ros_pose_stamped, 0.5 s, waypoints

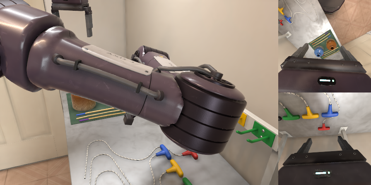R 423 -447 124, 37 -45 -81, 78 63 0, 90. L 509 -63 388, 0 0 -100, 0 100 0, 110. Camera -171 -516 547, 85 27 -45, 30 -95 0
right_pose: {position: {x: 0.4229, y: -0.4473, z: 0.1244}, orientation: {x: 0.411, y: 0.859, z: -0.130, w: 0.277}}
right_gripper: {position: 0.0900}
left_pose: {position: {x: 0.5091, y: -0.0626, z: 0.3880}, orientation: {x: 0.000, y: 1.000, z: 0.001, w: 0.000}}
left_gripper: {position: 0.1100}

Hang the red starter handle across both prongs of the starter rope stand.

right_pose: {position: {x: 0.4416, y: -0.4691, z: 0.0677}, orientation: {x: 0.430, y: 0.843, z: -0.146, w: 0.289}}
left_pose: {position: {x: 0.5094, y: -0.0623, z: 0.3882}, orientation: {x: 0.000, y: 1.000, z: 0.000, w: 0.000}}
